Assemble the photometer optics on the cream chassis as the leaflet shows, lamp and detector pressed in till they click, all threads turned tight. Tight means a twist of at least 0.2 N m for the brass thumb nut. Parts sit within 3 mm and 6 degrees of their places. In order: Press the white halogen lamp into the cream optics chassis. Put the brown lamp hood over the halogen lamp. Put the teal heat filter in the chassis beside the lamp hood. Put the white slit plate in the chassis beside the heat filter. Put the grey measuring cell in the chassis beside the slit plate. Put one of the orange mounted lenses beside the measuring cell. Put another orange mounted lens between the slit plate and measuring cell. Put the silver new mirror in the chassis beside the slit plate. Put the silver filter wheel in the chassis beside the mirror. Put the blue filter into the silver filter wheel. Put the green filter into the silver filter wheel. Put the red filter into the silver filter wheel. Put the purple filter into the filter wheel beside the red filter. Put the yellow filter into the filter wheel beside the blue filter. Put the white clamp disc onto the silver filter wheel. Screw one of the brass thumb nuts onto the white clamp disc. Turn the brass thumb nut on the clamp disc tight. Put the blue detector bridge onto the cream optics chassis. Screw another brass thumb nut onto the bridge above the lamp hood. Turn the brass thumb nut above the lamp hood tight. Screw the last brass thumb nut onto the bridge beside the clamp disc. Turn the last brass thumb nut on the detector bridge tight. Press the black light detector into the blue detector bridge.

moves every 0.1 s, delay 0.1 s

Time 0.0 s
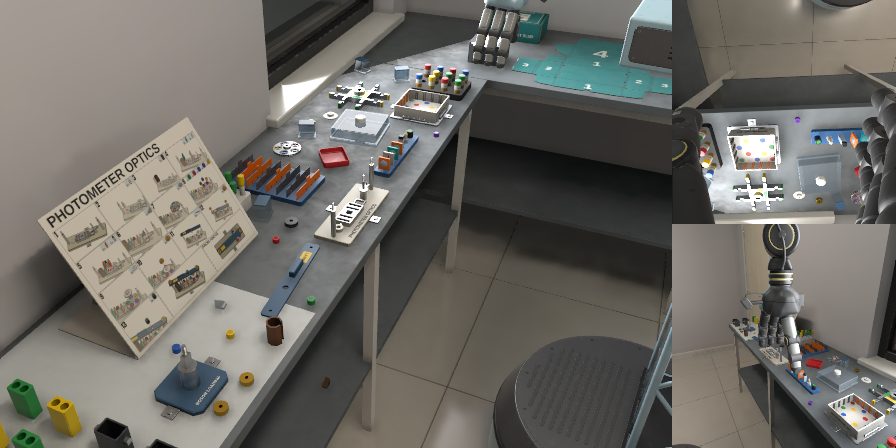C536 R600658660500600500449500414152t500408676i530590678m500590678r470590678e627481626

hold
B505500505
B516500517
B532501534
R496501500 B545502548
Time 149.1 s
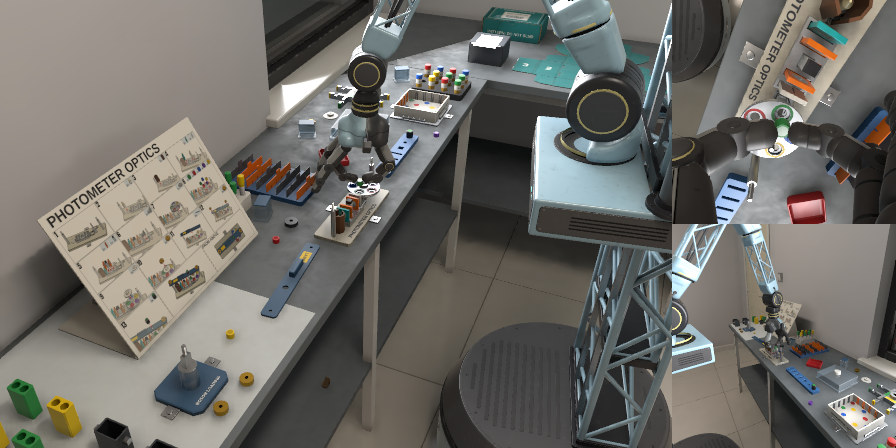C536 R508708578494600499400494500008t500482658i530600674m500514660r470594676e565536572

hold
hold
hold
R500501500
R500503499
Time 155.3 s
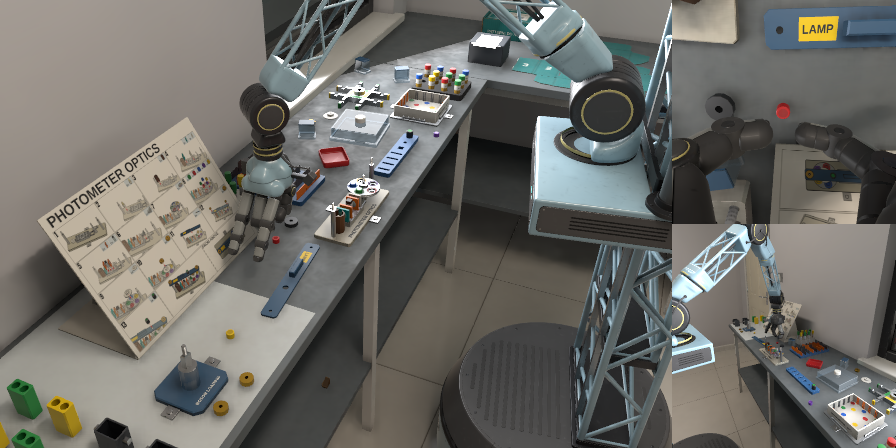C536 R461714544501600500459500409019t500478658i530624657m500520660r470623659e535560571

R500506500
R500505499
R500505500
R500506501
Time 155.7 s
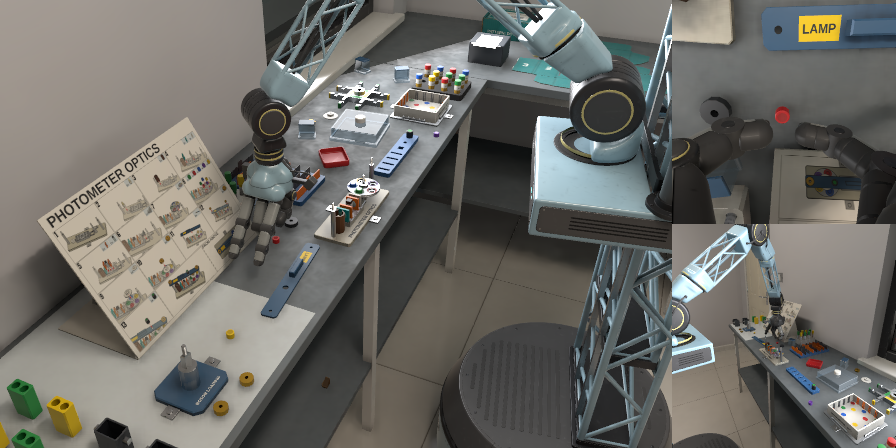C536 R461717544500600500459500409019t500478658i530624657m500520660r470623659e534562570

R501506501
R500506500
R500506500
R500506500
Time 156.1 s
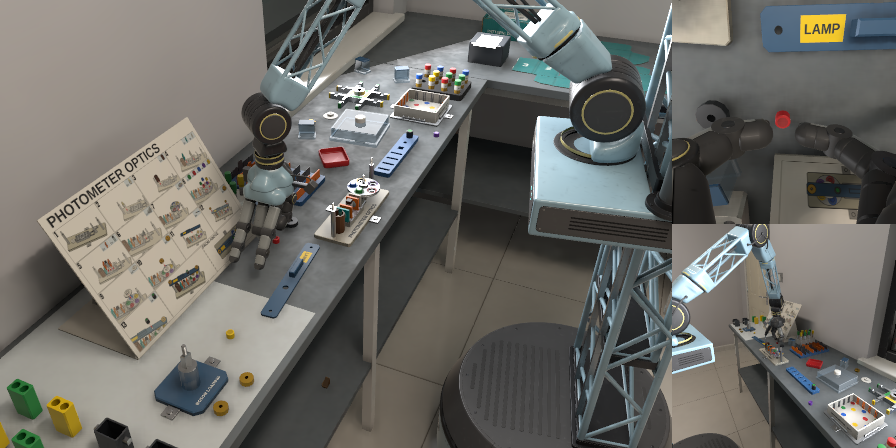C536 R461719544500600500459500409019t500478658i530624657m500520660r470623659e532563570

R500505500
R501505500
R500506500
R500506500
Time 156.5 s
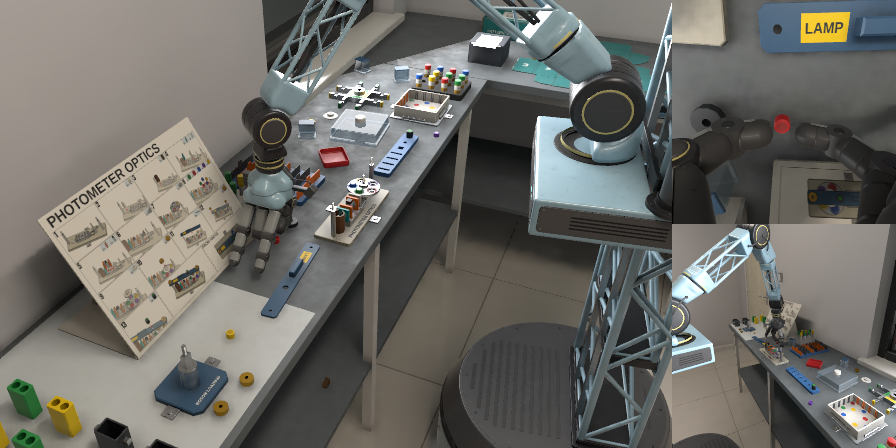C536 R461721544500600500459500409019t500478658i530624657m500520660r470623659e531564570

hold
hold
R501500500
hold
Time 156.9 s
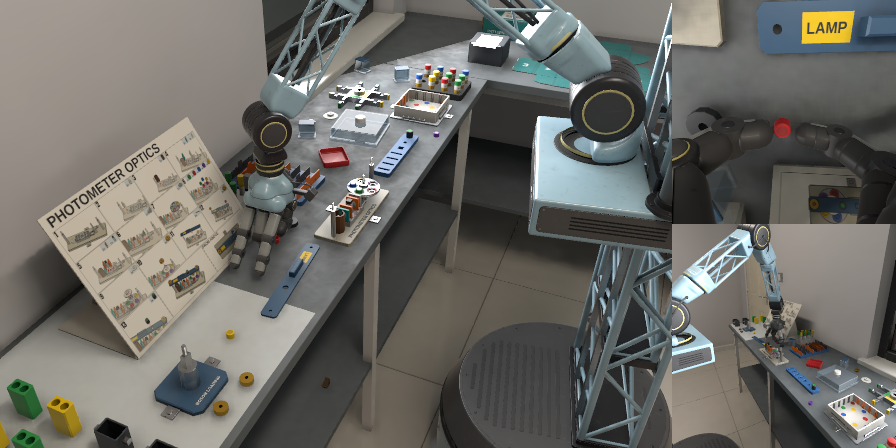C536 R461723544500600500459500409019t500478658i530624657m500520660r470623659e530565570

Rt500501500m500499500r500502498
Rt500505500m500495500
hold
Rm500495500
Rt500504500m500495500
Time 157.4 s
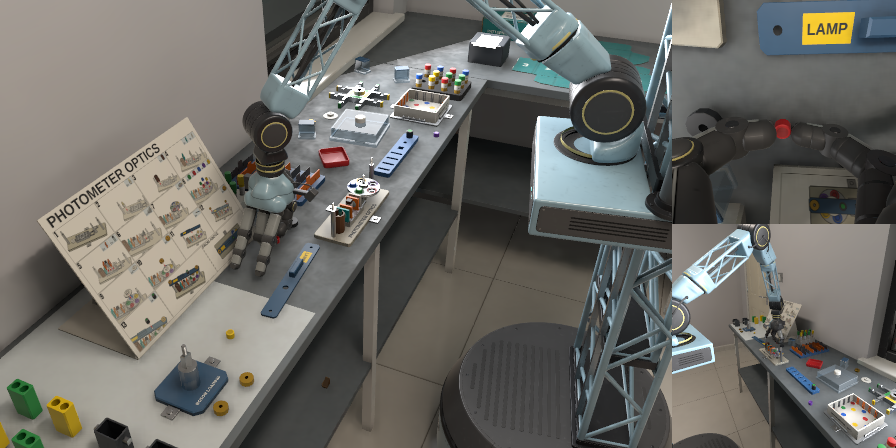C536 R461723544500600500459500409012t500481658i530624657m500517660r470622660e531565570

Rm500495500
Rt500500499m500498498
Rt500501498i500496504m500495497r500500499
Ri500493506r500497502
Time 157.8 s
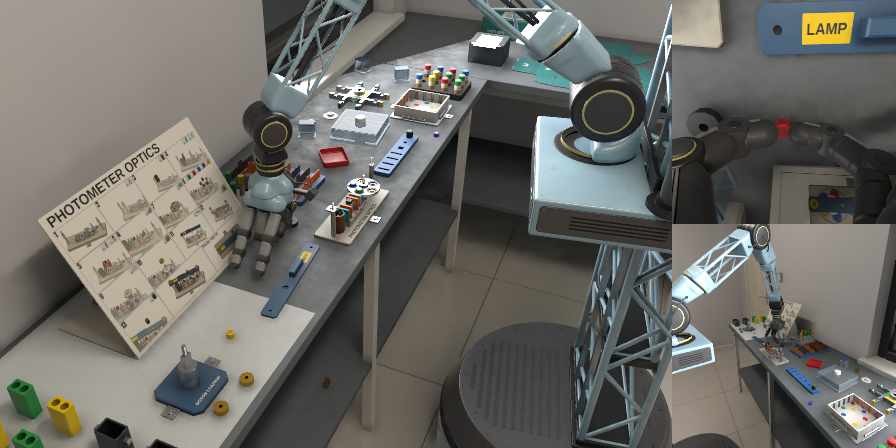C536 R461723544500600500459500409008t500482658i530624657m500514660r470622660e531565570

R500497500t500504498i500493506m500495498r500496503
R500492500i500493506m500494498r500497502
R500484500t500505498i500492506m500494497r500498501
R500478500t500505497i500492506m500492496r500499501
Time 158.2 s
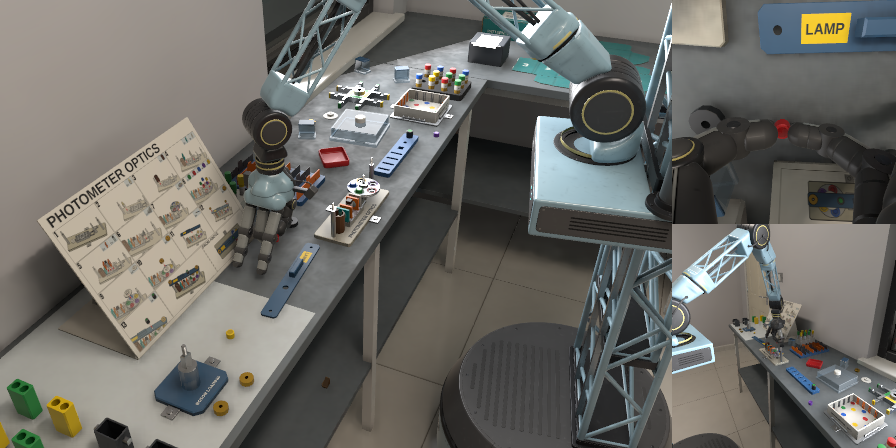C536 R461721544500600500459500409008t500482658i530616664m500513660r470612668e531564570

R500470500t500506497i500494504r500499500
R500464501i500494504
R502462501i500495503r500499500
R504464502499501500500i500495503r500494504
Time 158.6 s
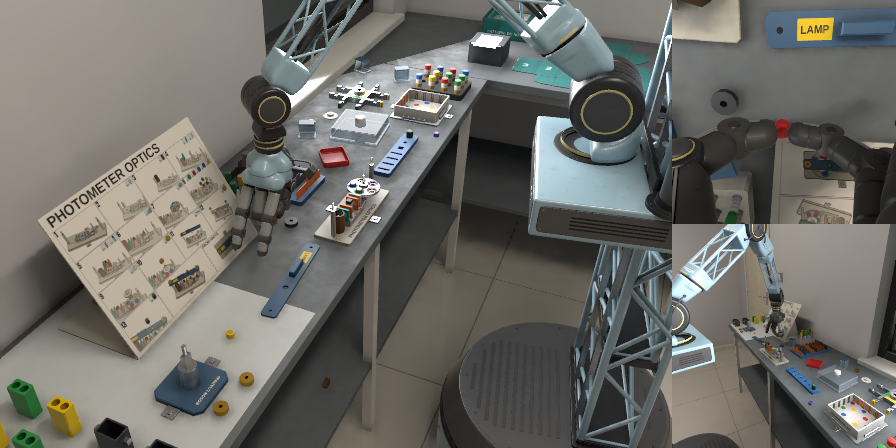C536 R461708544500600500459500409008t500482658i530608670m500514660r470608669e537558570

R509469507500505500500i500496502r500492505
R516473511500511499500i500496502
R520480512500521499500i500496502r500497501
R520486513500530500500i500496502r500498501
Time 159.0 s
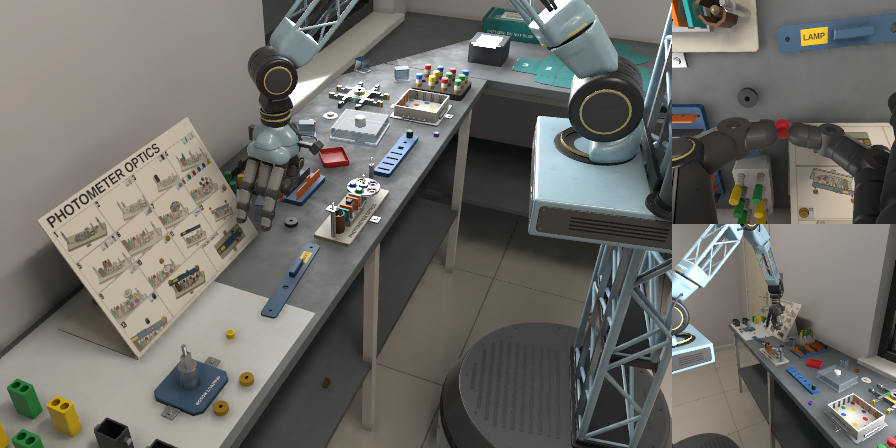C536 R466695547500600500449500414008t500482658i530603673m500514660r470601674e547549570

R520491514500535500500
R520493513500536500500i500496502r500497501
R520495513500536499500
R520497513500536499500
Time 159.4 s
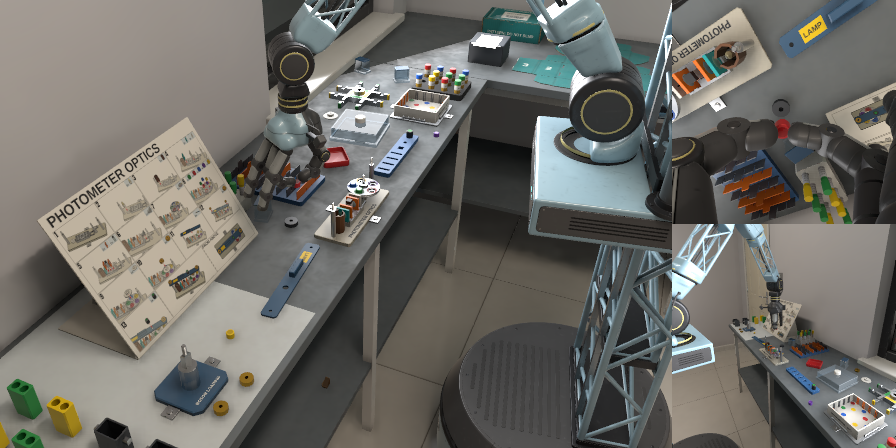C536 R474691553499600500413499450008t500482658i530599675m500514660r470599675e555541566

R520498513500536500500i500498501r500497501
R520498513500536500500
R520498513500535500500
R521499513500535499500
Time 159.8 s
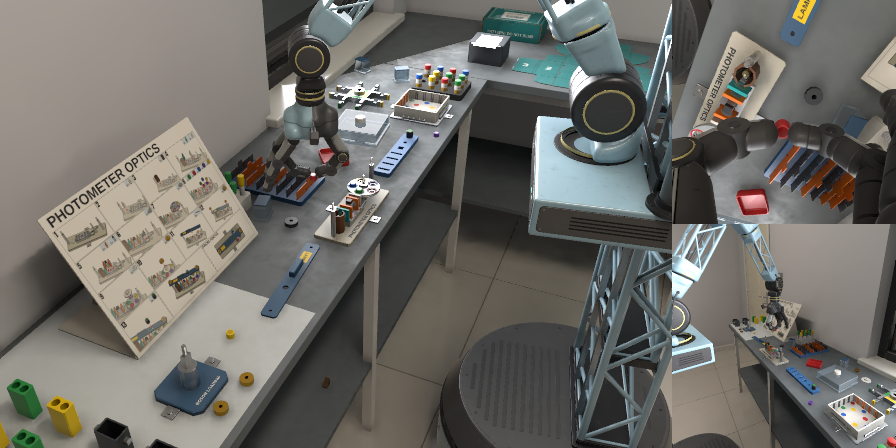C536 R483690558499600500400499501008t500482658i530597676m500514660r470596676e561537562

R520499513500536500500
R520500513500536500500
R520500514500536499500
R520500514501536499500
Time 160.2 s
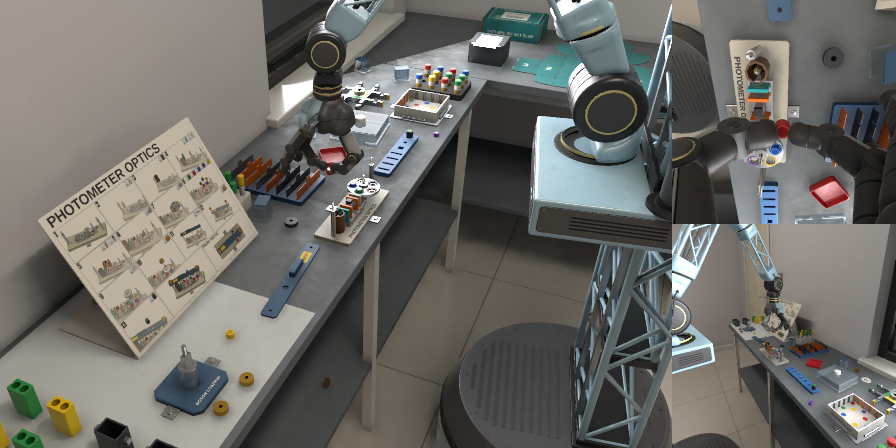C536 R491690564500600500414500551008t500482658i530596676m500514660r470595676e566533558

R521500513501535500500
R520499513501535500500e511494497
R521500513500536500500e510495498
R520501514500536500500
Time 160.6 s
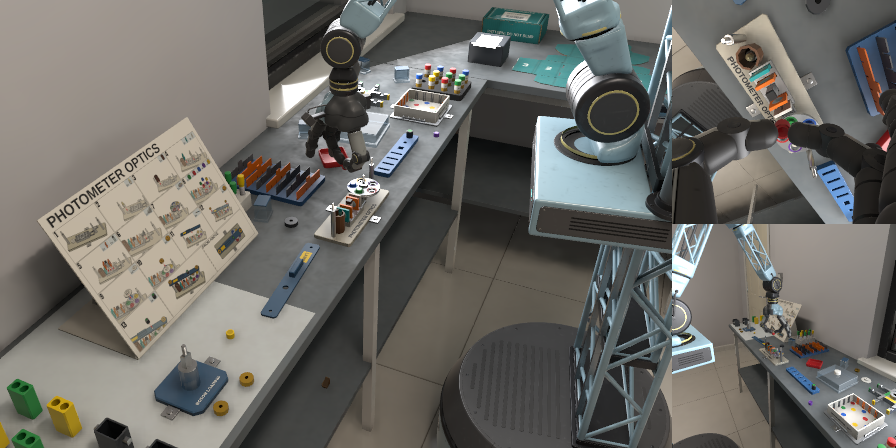C536 R500690570500600501452499588008t500482658i530596676m500514660r470595676e570531555

R520502512500536500500
R520504512500535499500
R519510513500535499500
R518515512501534500500
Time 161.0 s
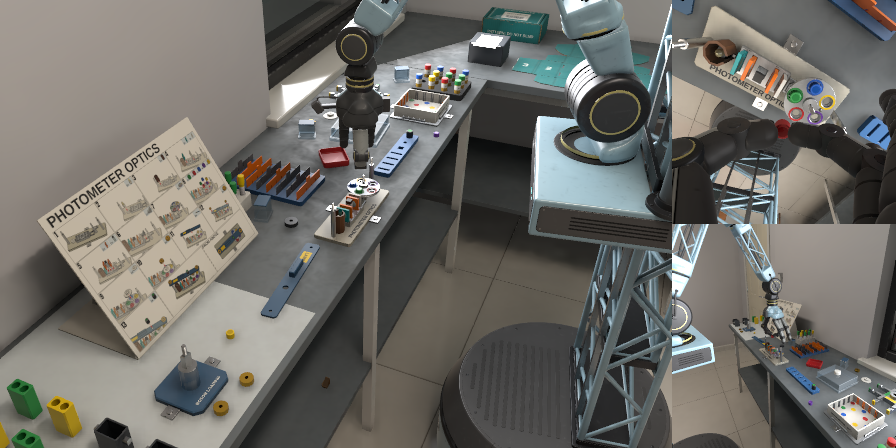C536 R508692575500600500503500600008t500482658i530596676m500514660r470595676e573529553

R516522510501525500500
R513528509500514500500
R508529507
R505525503500501500500
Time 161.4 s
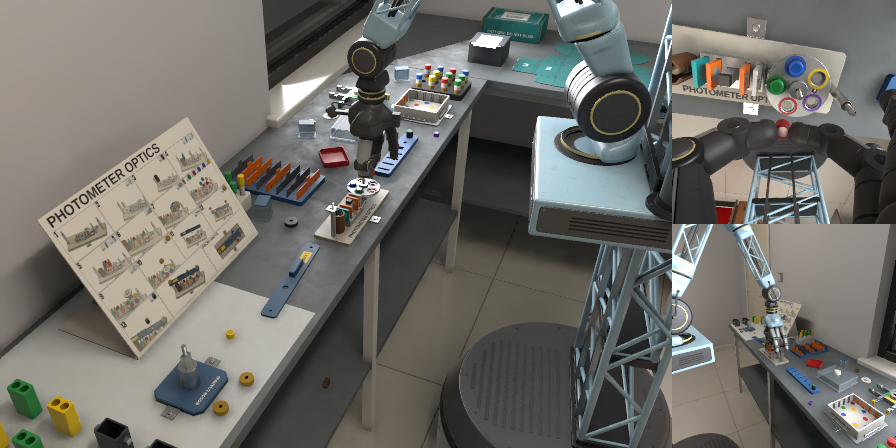C536 R515702579501600500534500594008t500482658i530596676m500514660r470595676e568532554

R503519500
R501514501
R500509501
R500503500
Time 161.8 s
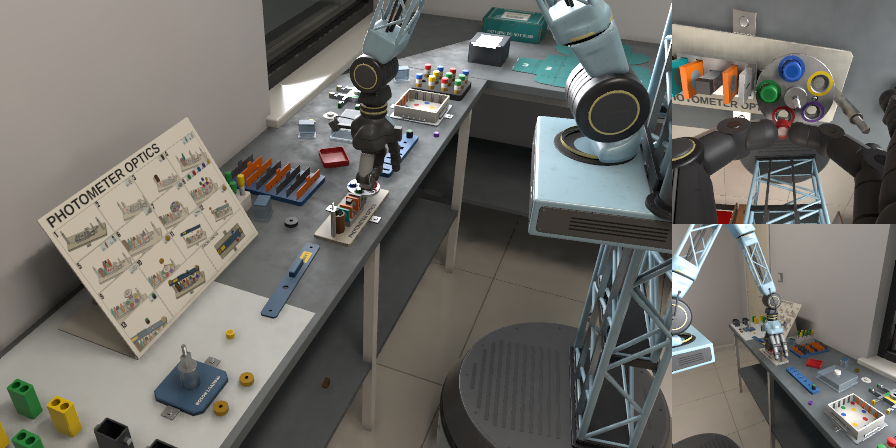C536 R515710580501600500534500594008t500482658i530596676m500514660r470595676e561536556

hold
hold
hold
R500500500501500501500
R499501500501500502500
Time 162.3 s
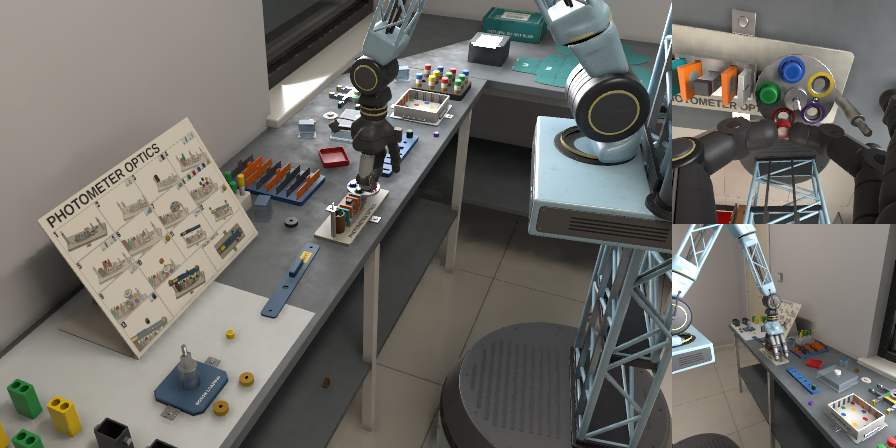C536 R515710580500600500534500594008t500482658i530596676m500514660r470595676e560537557

R499502500501500503500
R499502501501500503500
R500501501502500503500
R499501501502501503500
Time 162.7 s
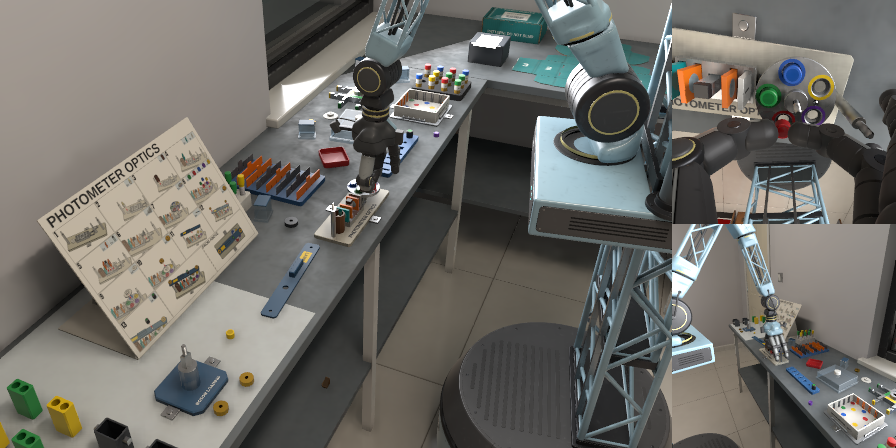C536 R515711580497600502534499594008t500482658i530596676m500514660r470595676e561536557

R499503500
R500504500500500501500
R500504500
R500503500
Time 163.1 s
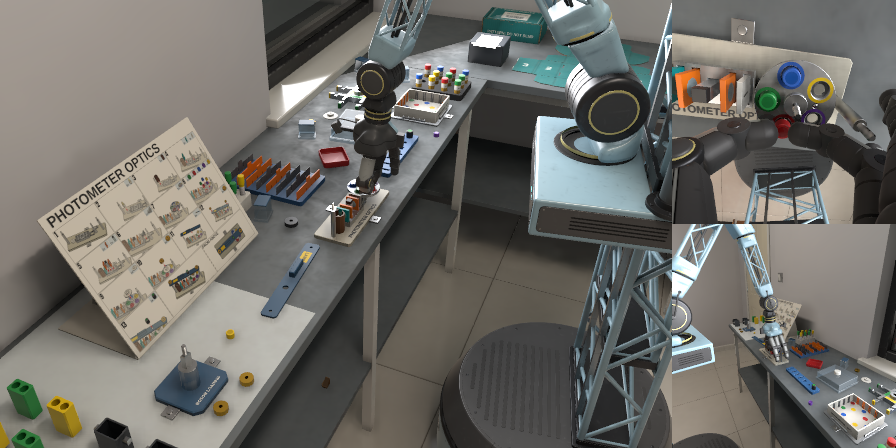C536 R515712580494600503535499594008t500482658i530596676m500514660r470595676e560537557

R500503500
hold
hold
hold
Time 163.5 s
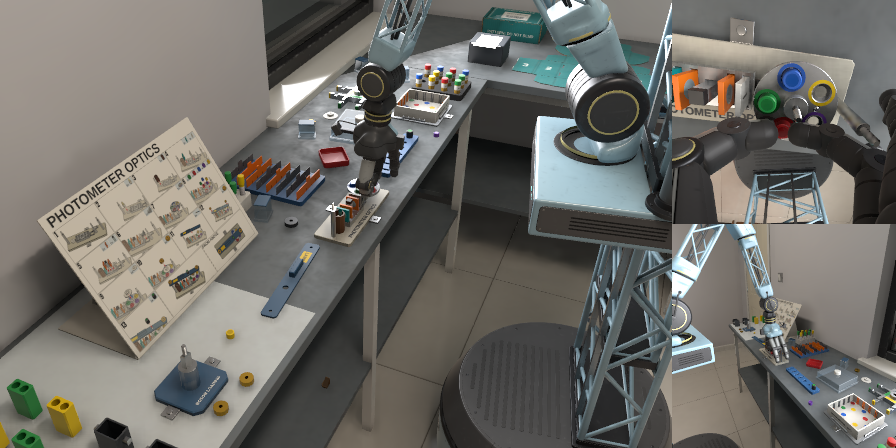C536 R514713580494600503535499594008t500482658i530596676m500514660r470595676e559537558

Rt500505497m500493497
Rt500502499m500497499
Rt500499500m500501500
hold
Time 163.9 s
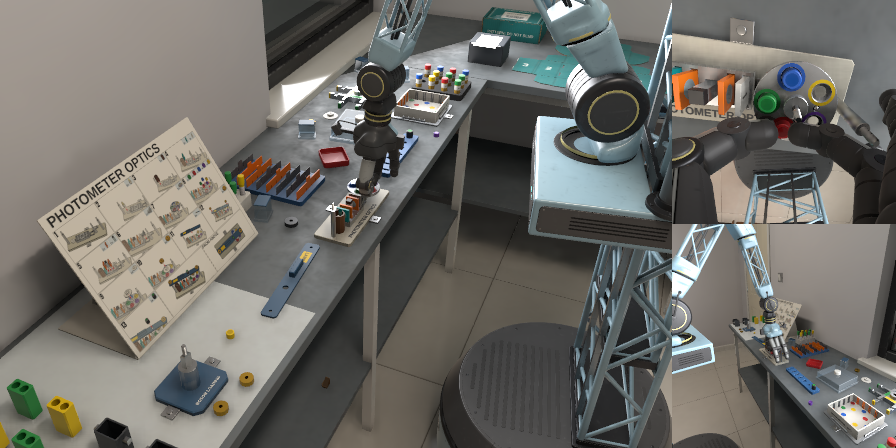C536 R515713580494600503535499594008t500482658i530596676m500514660r470595676e559537558

hold
Rt500498500i500504498m500503500r500504498
Ri500516491m500503500r500515492
Ri500517490m500503500r500520488
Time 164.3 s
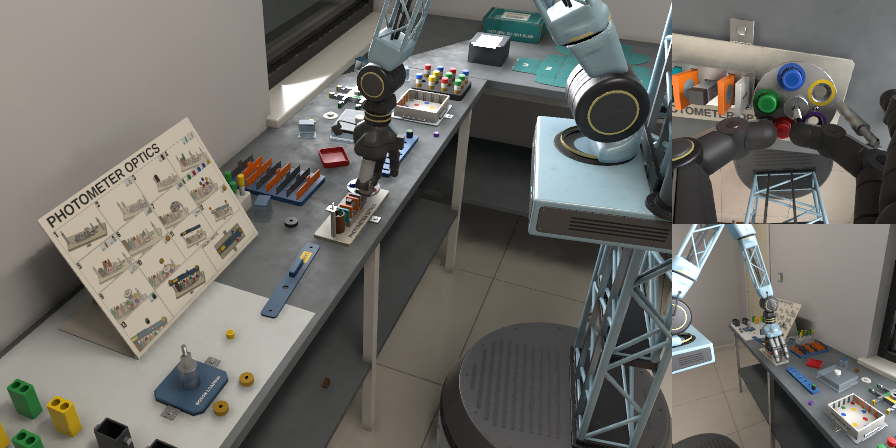C536 R515713580494600503535499594011t500481658i530598675m500515660r470597675e559537558

R501499500i500515490r500519488
R501495500i500512491r500515489
R500489500i500511491r500510493
R500482500t500497500i500508493m500503500r500506495
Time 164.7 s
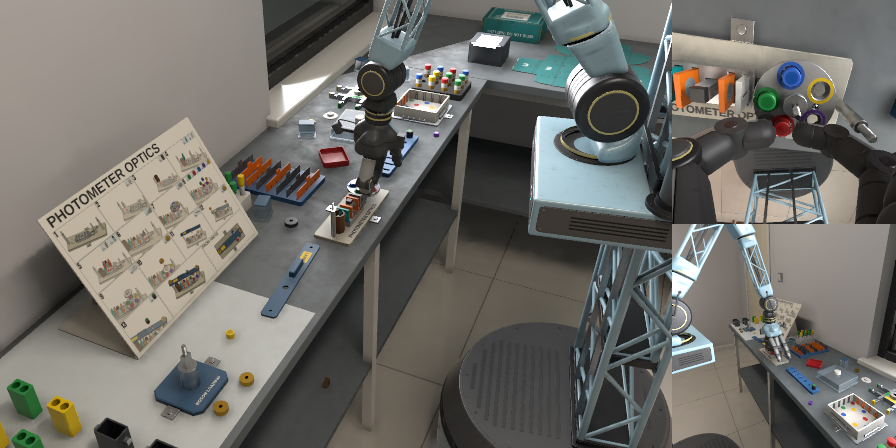C536 R515711580494600503535499594014t500480658i530618663m500518660r470620661e560537557

R500476500i500505496
R503474504
R505473510500501500500t500499500i500501499r500501499
R511478520500504500500
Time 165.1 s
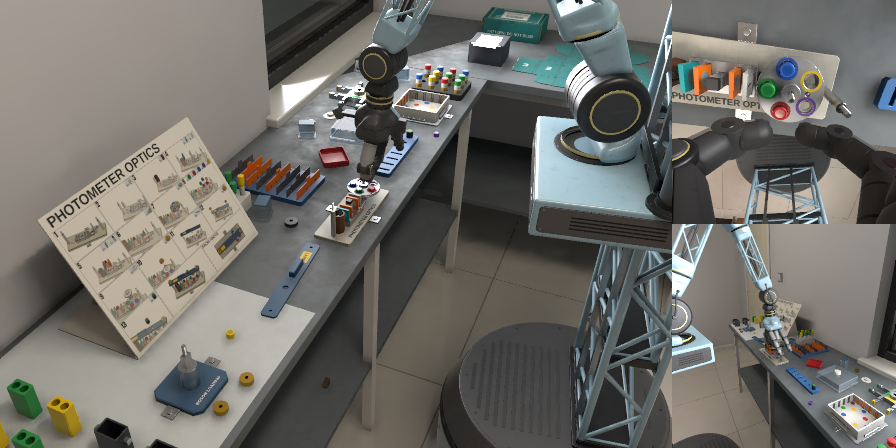C536 R515702581494600503535499594019t500478658i530625657m500520660r470624658e568532554

R517484530500507499500
R521491538500512498500
R523496543501517498500
R525499544501520499500
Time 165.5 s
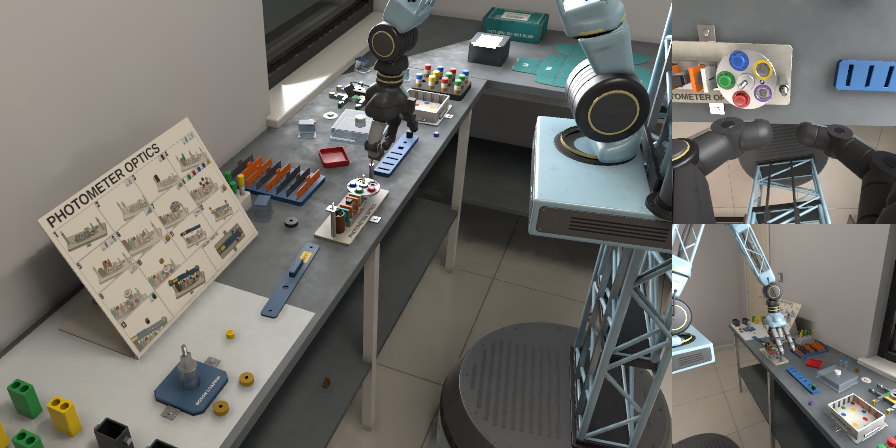C536 R522696592495600504544499590019t500478658i530624657m500520660r470624657e576528557

R526500544500520499500
R526500545500520498500
R525500545501520498500
R524500544501520498500
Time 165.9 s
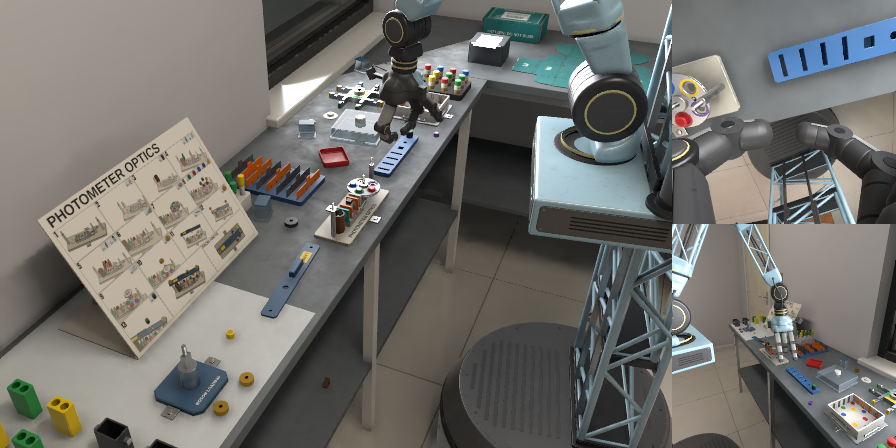C536 R534695613498600505571498571019t500478658i530624657m500520660r470624657e577529562

R525500544500520498500
R525500545500520498500
R525500545500520498500
R525500545500520498500e493508522
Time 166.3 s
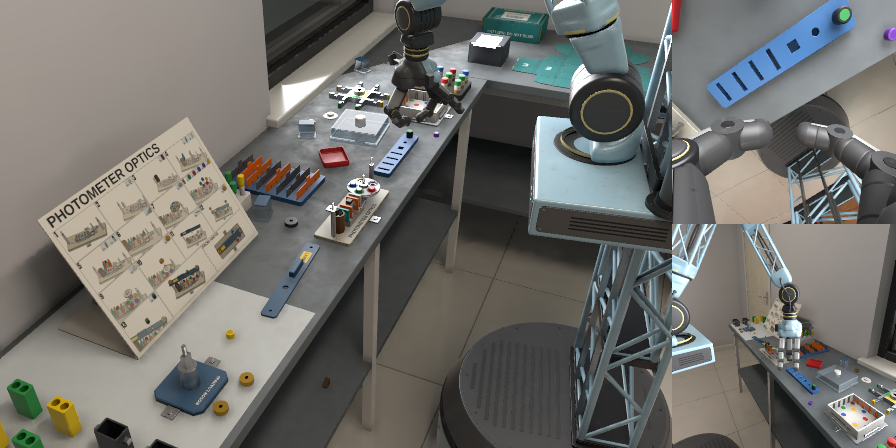C536 R544695632502600504588496547019t500478658i530624657m500520660r470624657e574531569

R526500545500519498500
R526500545500519499500
R524500543500519499500
R522504539500517499500
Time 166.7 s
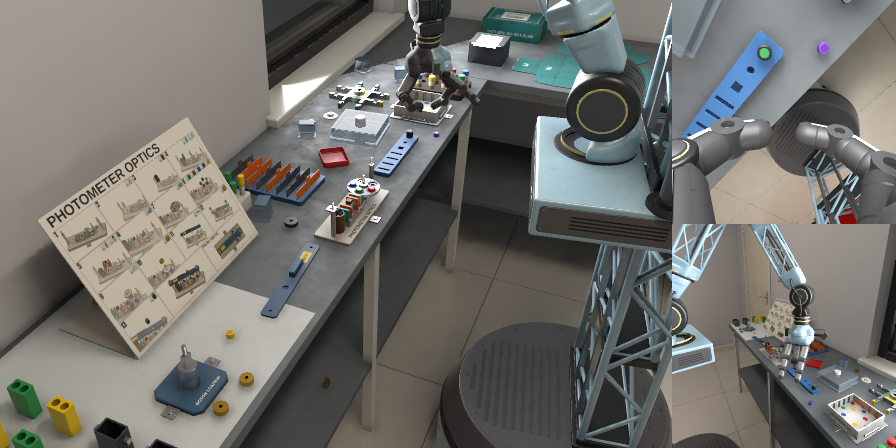C536 R555695651505600502598495520019t500478658i530624657m500520660r470624657e571535579

R519509534500515499500
R516518528500510499500
R512525522500506499500
R509529514
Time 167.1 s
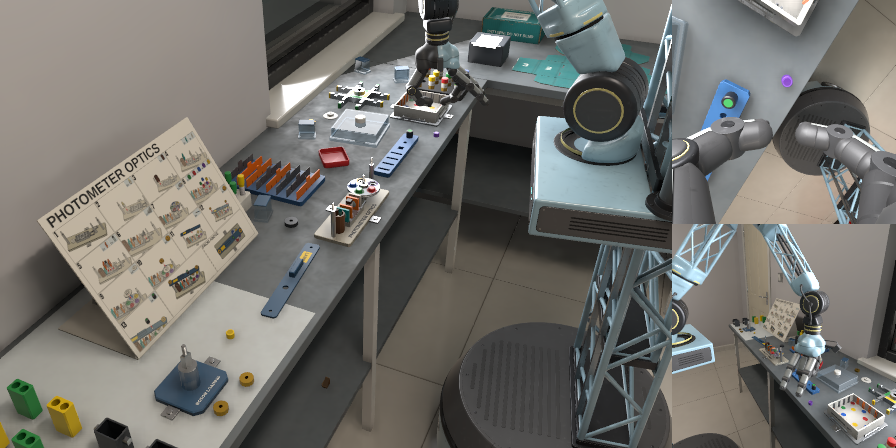C536 R563701664507600500600493501019t500478658i530624657m500520660r470624657e567541590

R505528508501501500500
R502523503
R501517501
R500510500
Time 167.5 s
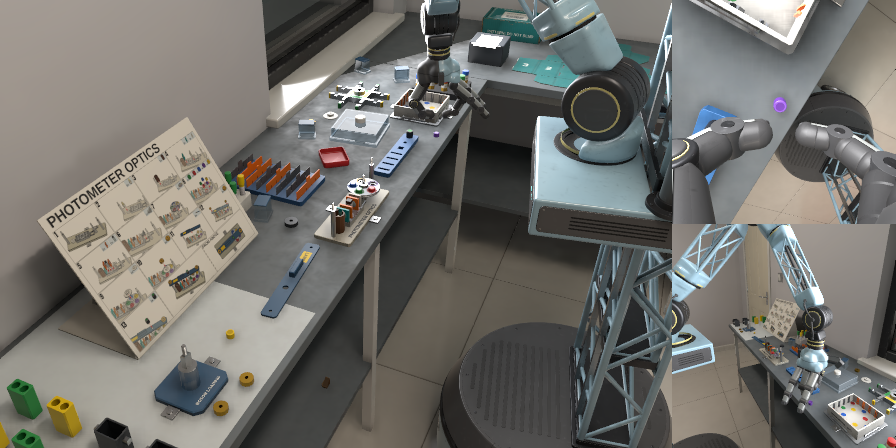C536 R565712668507600500600493499019t500478658i530624657m500520660r470624657e563548599

hold
hold
hold
R500508500
R500516501
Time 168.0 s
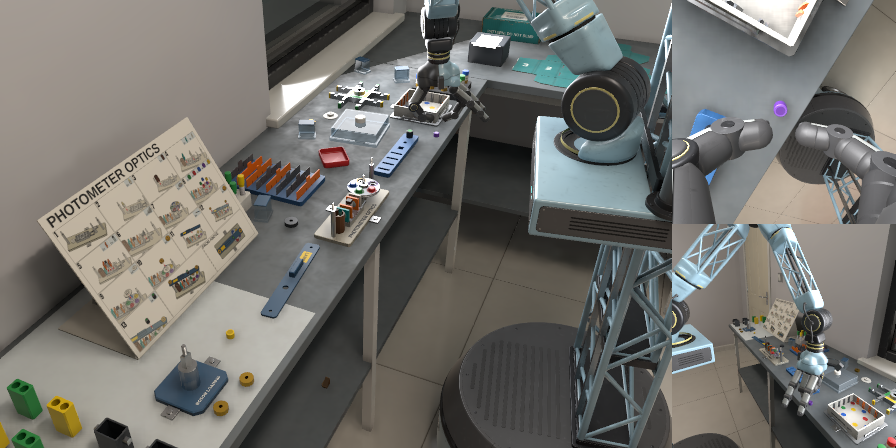C536 R565713668507600500600493499019t500478658i530624657m500520660r470624657e562550601

R500519501
R499518501
R500514500
R500511500
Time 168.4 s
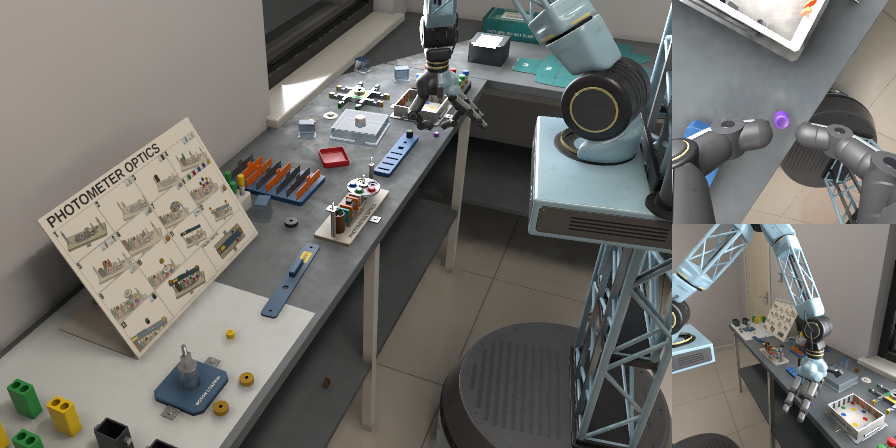C536 R565720668507600500600493499019t500478658i530624657m500520660r470624657e560554606

hold
hold
hold
hold
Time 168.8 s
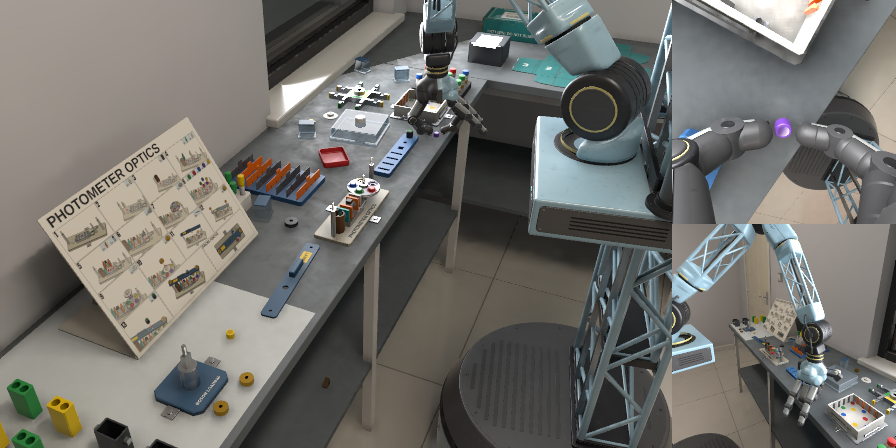C536 R565723668507600500600493499019t500478658i530624657m500520660r470624657e559555607

Rt500502500m500498500
Rt500505500m500494500
Rt500505500
Rt500504500m500494500
Rt500503500m500494499
Rt500503500m500494499
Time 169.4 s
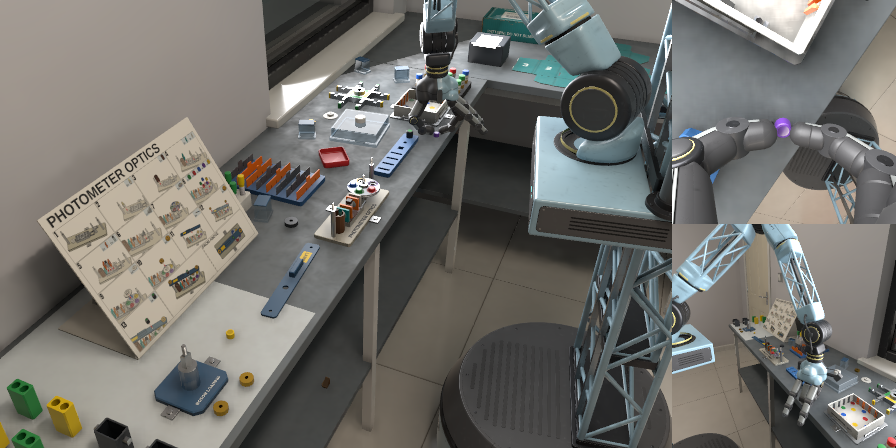C536 R565723668507600500600493499010t500482658i530624657m500515661r470624657e560555607

Rt500500499i500499501m500497498
R500501500t500502498i500495504m500495497r500495504
Rt500503497i500493506m500492495r500493506
Ri500492506r500492506
